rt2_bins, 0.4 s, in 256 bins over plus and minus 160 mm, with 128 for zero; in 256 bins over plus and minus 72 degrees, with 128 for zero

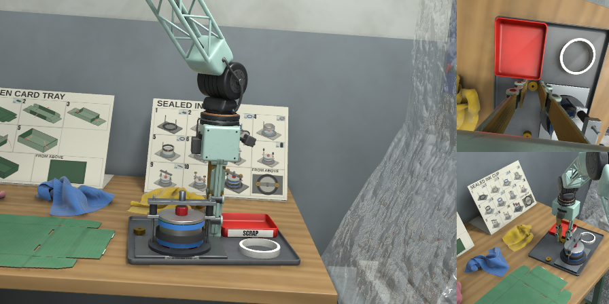R 761 -601 31, 1 0 -100, -99 -12 -1, 31. Camera -554 -596 451, 98 -2 -18, -1 -100 7

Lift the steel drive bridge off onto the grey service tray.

0 128 128 134 128 128 128 200
